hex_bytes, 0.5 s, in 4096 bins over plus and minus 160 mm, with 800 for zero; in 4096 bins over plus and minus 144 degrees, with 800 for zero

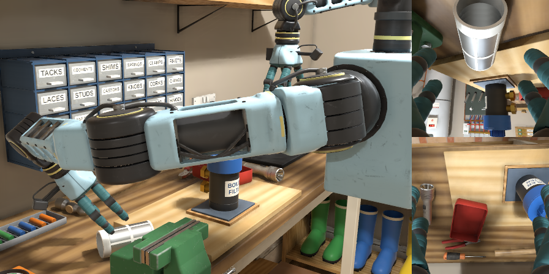R 200 180 1138, 0 100 0, -58 0 -82, 112, tips 19 -66 131, 19 66 131, -19 66 131, -19 -66 131. L -196 378 864, 53 80 29, -48 0 88, 83, tips 19 49 131, 19 -50 131, -19 -50 131, -19 50 131. Base. Camera 474, 0 24 97, 100 -1 0

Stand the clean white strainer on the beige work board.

8008008008008008000008008008008008008008008008008008008008917FA92380080080041B800800800800800800800800800800800800800800800
